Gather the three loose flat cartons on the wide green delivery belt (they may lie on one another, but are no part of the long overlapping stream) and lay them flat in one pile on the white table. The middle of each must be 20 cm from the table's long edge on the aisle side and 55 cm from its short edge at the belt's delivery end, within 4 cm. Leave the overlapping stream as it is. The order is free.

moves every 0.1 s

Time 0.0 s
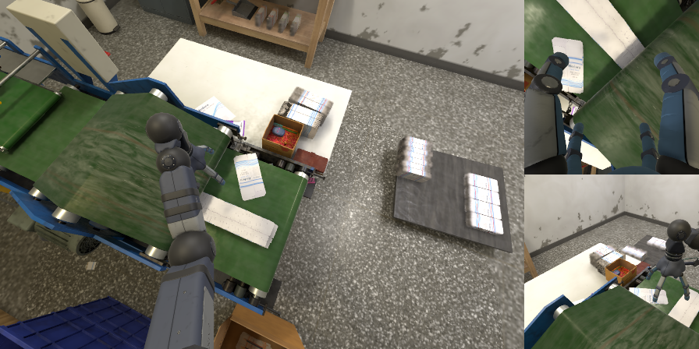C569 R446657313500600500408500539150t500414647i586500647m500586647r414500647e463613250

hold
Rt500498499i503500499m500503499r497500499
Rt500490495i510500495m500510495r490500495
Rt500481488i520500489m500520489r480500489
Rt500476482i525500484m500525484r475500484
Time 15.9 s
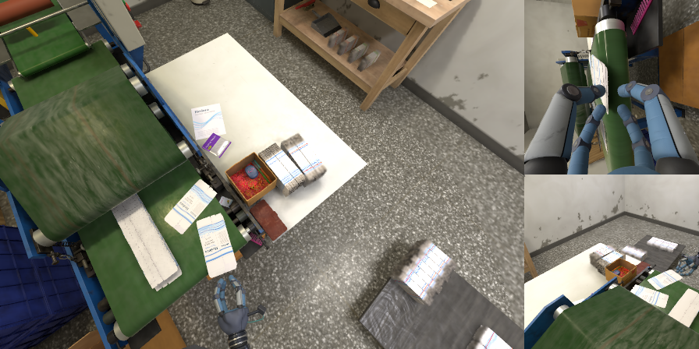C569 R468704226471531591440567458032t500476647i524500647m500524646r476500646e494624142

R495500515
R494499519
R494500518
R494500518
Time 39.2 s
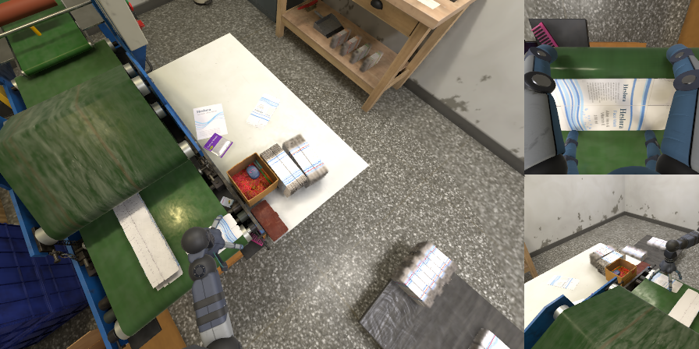C569 R454705258499600501401499513150t500403640i598500639m500599639r401500639e477640195

R501500500499497500500m501498501
R500501501499492500500
R499501502500489500500m501498501r502500502
R500501502500488499500m501498501
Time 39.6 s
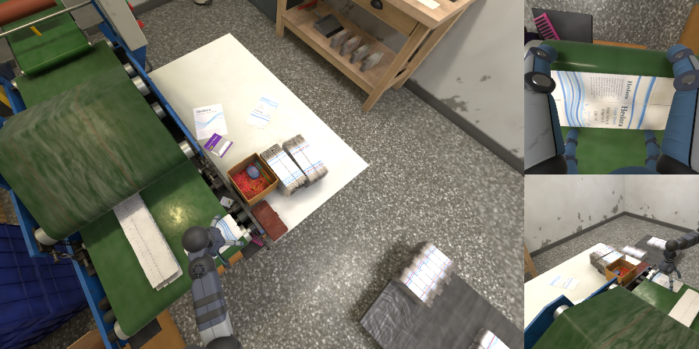C569 R454705259499600501400499502150t500402640i598500639m500598639r402499639e477640196

R500501501499486499500m501498501
R500501500499483500500r502501501
R500501499500481500500
R500501498500481500500r503502501
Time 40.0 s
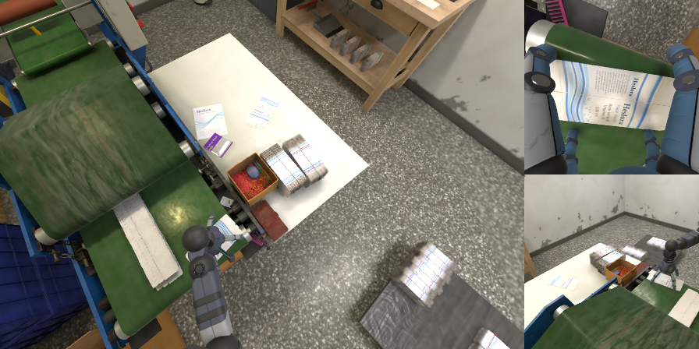C569 R455704259499600501402499478150t500402639i598500639m500598639r402499640e477640196

R500501499499479499500
R500501499499476499500
R501501500500474500500r501502500
R501502498500473500500
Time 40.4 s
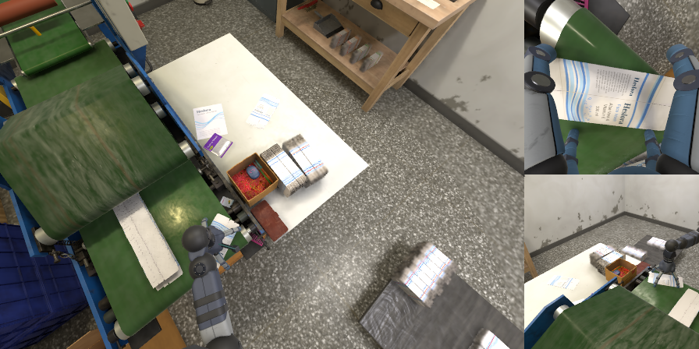C569 R455704259499600501416500446150t500402639i598500639m500598639r403500640e477640196

R500501499500472500500r500502500
R500501499499472500500t500501500m502498501
R501501499499473500500r500501500
R501501500500474500500
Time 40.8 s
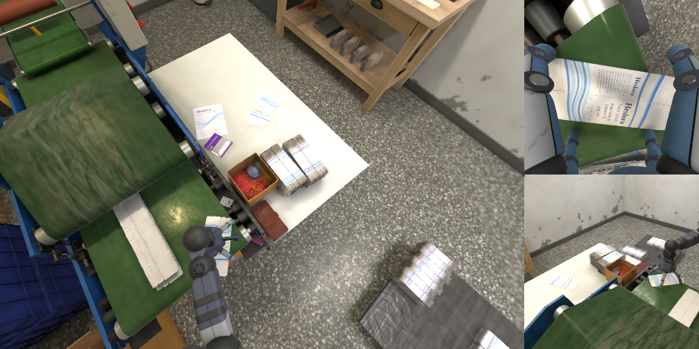C569 R455704259499600500442499418150t500401639i598500639m501598639r403501639e477640196

R501501500500474500500
R500501499500474499500t500499500i501500499m501500500r498500499
R500497499500483499500t500498499i503500498m500502498r496500497
R501491499500496500500t500500501i499500501m500499500r499499499
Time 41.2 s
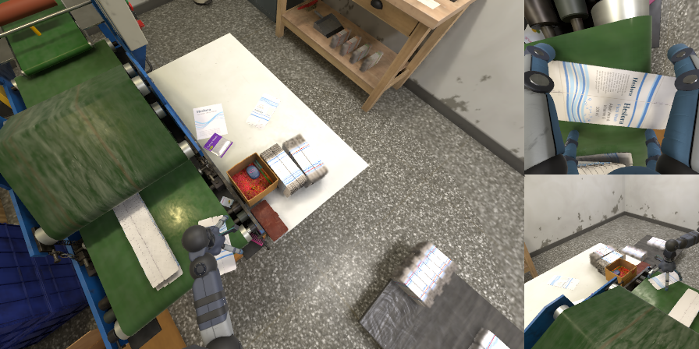C569 R455703259500600500468500405150t500400638i599500638m501598639r401501638e477640196

R501478500503504502500t500504503i495500504m499496503r504499503
R500465500507506503500t500508505i490500506m499492505r509499506
R500471499507504502500t500511506i488500507m499490507r511500507
R500487500t500512505i488500505m500489505r512500506
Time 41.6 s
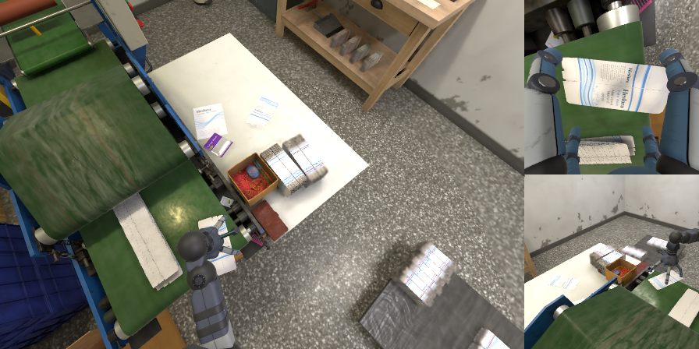C569 R455692259497600508462506408150t500409644i590500644m500591644r409500644e479640192

Rt500510504i488500503m500489504r511500504
Ri489500501m500489502r510500502
Rt500504501i490500500m500490501r509500501
Rt500504500i490500500m500490500r510500500
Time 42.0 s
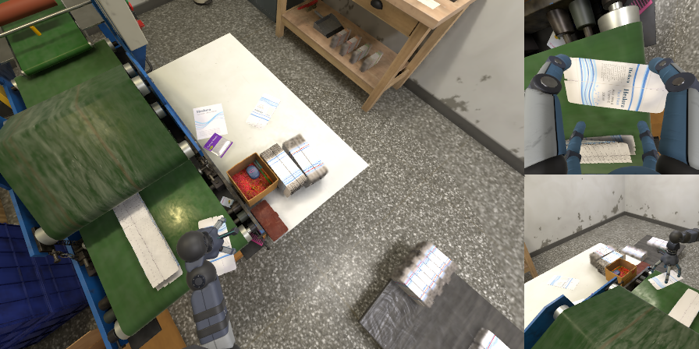C569 R455692259497600508462506408143t500418647i576500647m500577647r422500647e479640192

R500500499501501501500t500506500i490500500m500490500r510500500
R502500494507501503500t500508500i489500500m500489500r511500500
R505501488513501505500t500509500i489500500m500489500r511500500
R507502484517502506500t500509500i488500500m500489500r511500500
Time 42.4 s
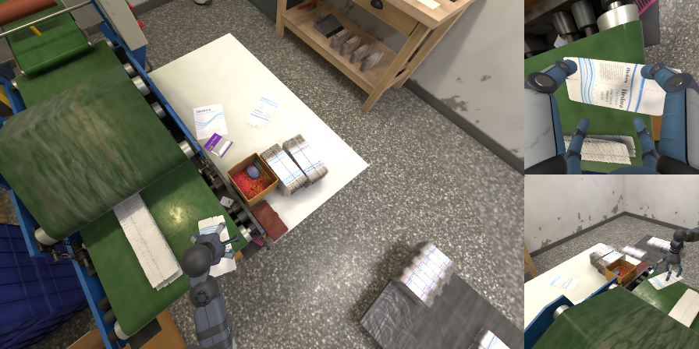C569 R456693256492598520460516410120t500428647i563500647m500564647r434500647e481640183

R507501486518502506500t500509500i488500500m500489500r512500500e516491446
R506501485518502507500t500509500i488500500m500489500r512500500
R505501485518502507500t500509500i488500500m500488500r512500500
R505501484518501507500t500509500i488500500m500488500r512500500
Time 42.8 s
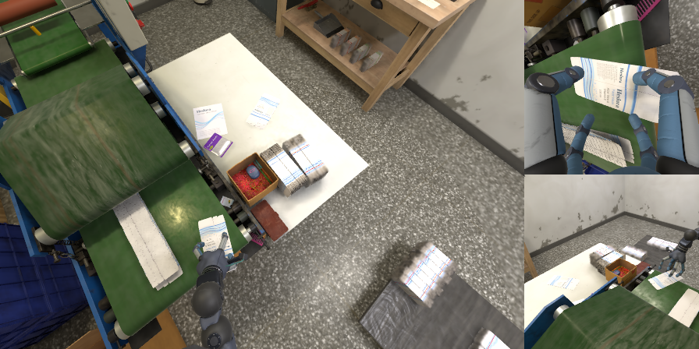C569 R459693251485588545455534418097t500439647i550500647m500552647r448500647e488635162

R506501485518501507500t500509500i488500500m500488500r512500500
R506502483518502507500t500509500i488500500m500488500r512500500
R506503481518502507500t500509500i488500500m500488500r512500500e516476465
R508503478518501507500t500510500i488500500m500488500r512500500e519477470
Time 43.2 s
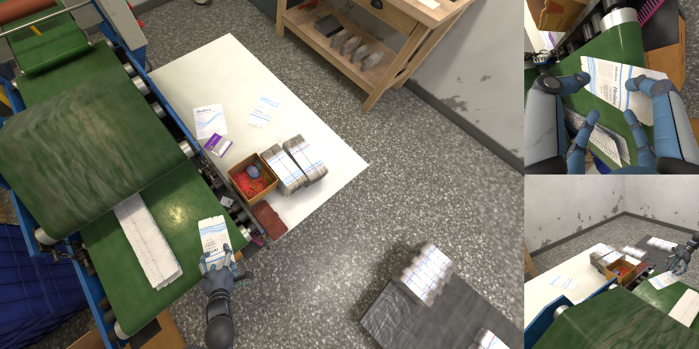C569 R461693244478572566449549429072t500450647i536500647m500538647r462500647e493626145

R509504476519501507500t500511500i488500500m500488500r512500500
R511505471519501506500t500511500i490500500m500488500r512500500
R511505467518501506500t500511500i495500500m500494500r505500500
R511509465518500506500t500511500i496500500m500494500r505500500
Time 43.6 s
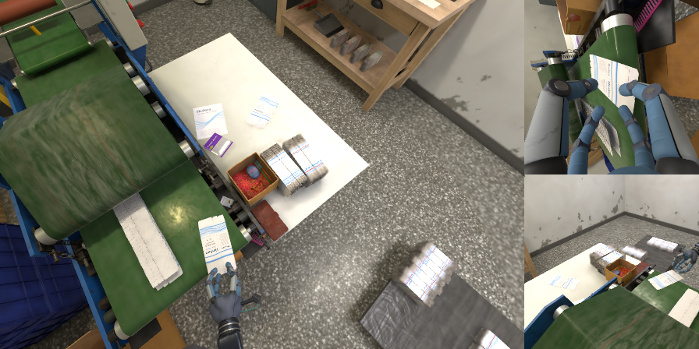C569 R465694232474550582443561444047t500463647i526500647m500527647r473500647e496617134

R511514468518500506500t500512500r504500500
R507522479515500505500i499500500m500498500r501500500
R502528492511500504500t500501499i497500499m500497499r504500499
R500520500506500502500t500502500i499500500m500500499r501500500
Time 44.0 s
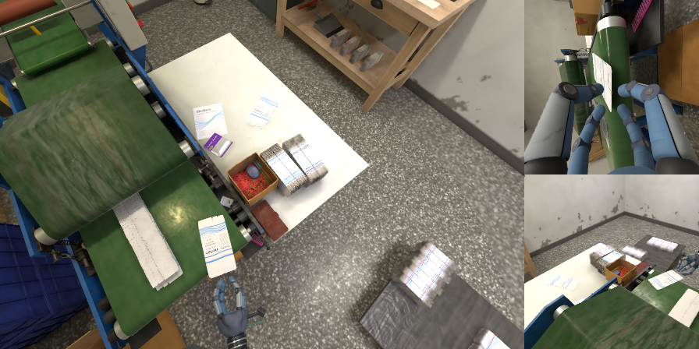C569 R468703224471532590439567457036t500472647i524500646m500524647r476500647e495622139

R500508500502500501500t500502499i498500499m500498499r502500499
hold
hold
hold
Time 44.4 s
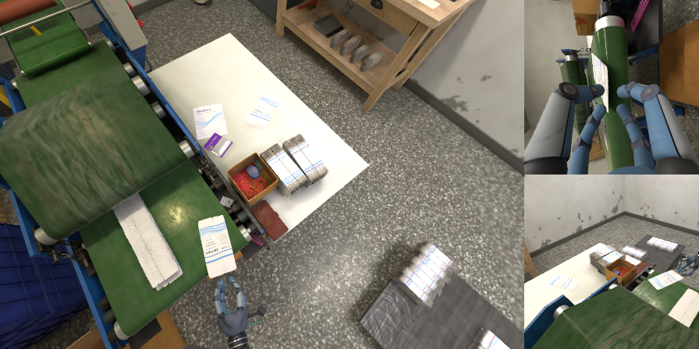C569 R468704224471531590439567457032t500474646i522500646m500522646r477500646e495624141

hold
R497500507t500502500i498500500m500498500r502500500
R494500515500499500500t500505498i493500497m500493497r507500497
R493499519t500509497i488500495m500488495r512500495
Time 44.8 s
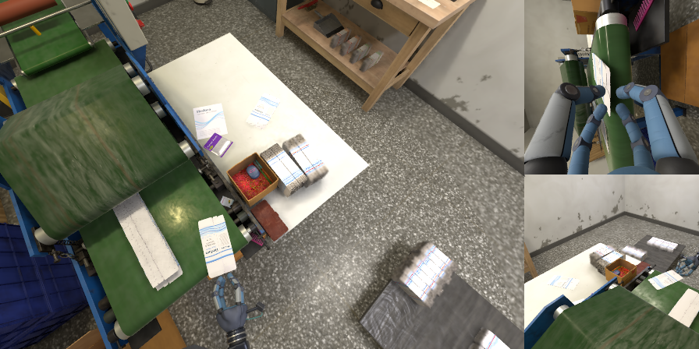C569 R466704228470531590439567457025t500477645i519500645m500519645r481500645e494625143

R493500517500499500500t500500501i503500501m500503501r497500501
R493500516500499500500i507500503m500507503
R493500516
R496499510
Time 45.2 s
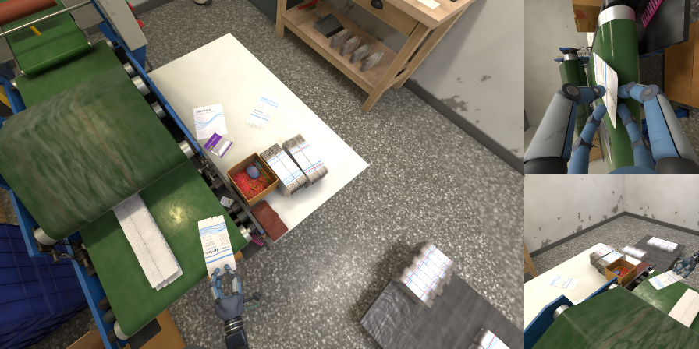C569 R463704235469531590440567456030t500477647i523500646m500523646r477500646e494627146

hold
R500500500
Rt500502500i499500500m500498500r501500500
Rt500505500i495500500m500495500r504500500
Rt500505500
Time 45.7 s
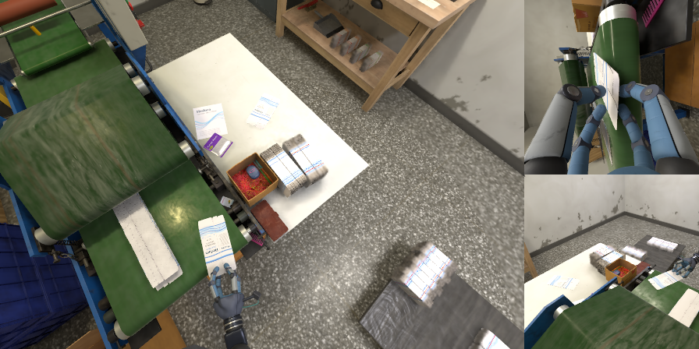C569 R463704235469531590440567456028t500478647i522500647m500522647r477500646e494627146

Rt500505500i495500500m500495500r504500500
Rt500505500i495500500m500494500r504500500
Rt500505500i495500500m500495500r504500500
Rt500505500i495500500m500494500r504500500
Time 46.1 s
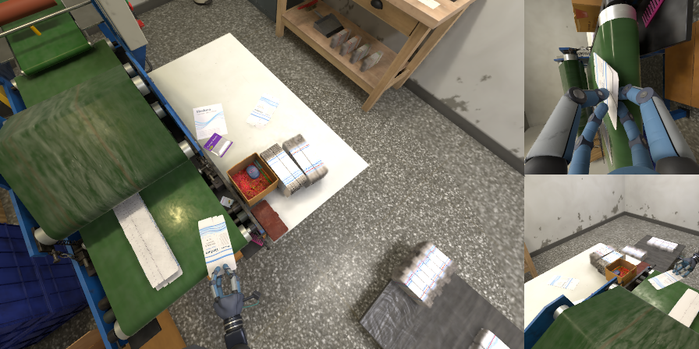C569 R463704235469531590440567456015t500484647i517500647m500516647r482500646e494627146

Rt500505500i495500500m500494500r505500500
Rt500505500i495500500m500494500r505500500
Rt500505500i495500500m500494499r505500500
Rt500501500i494500500m500493499r505500500
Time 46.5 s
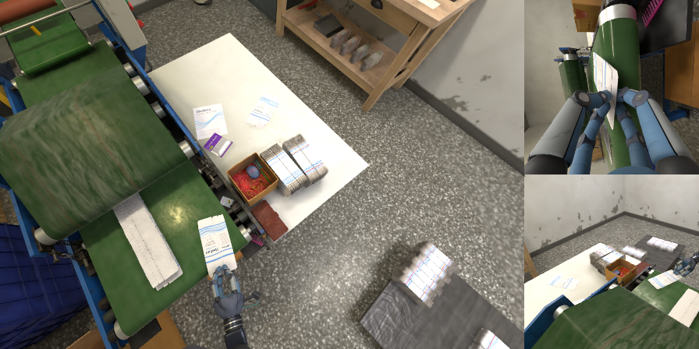C569 R463704235469531590440567456005t500490647i512500647m500511648r487500647e494627146

Ri499500499m500498499r505500500
Rt500503498i496500498m500496498r502500499
Rt500514492i482500489m500482489r515500491
Rt500524485i469500478m499469477r528500479
